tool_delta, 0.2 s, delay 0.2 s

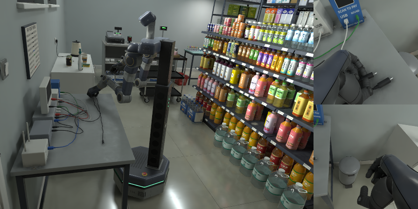R -360 593 2164, -9 94 -33, -97 0 25, 10, tips 17 29 106, 18 65 108, 7 44 74, -10 40 66, -22 39 60. L -504 746 1904, -12 93 34, 94 0 35, 0, tips 18 -36 106, 19 -56 107, 6 -44 68, -10 -40 60, -21 -39 55. Base. Camera 752, 4 37 93, 99 -10 0

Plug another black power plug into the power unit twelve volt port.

R500499500500500500501t500500500i500500500m500500500r500500500l500500500 L513500466500500500500t500492496i502509496m500500495r500499496l500499497 B500500500
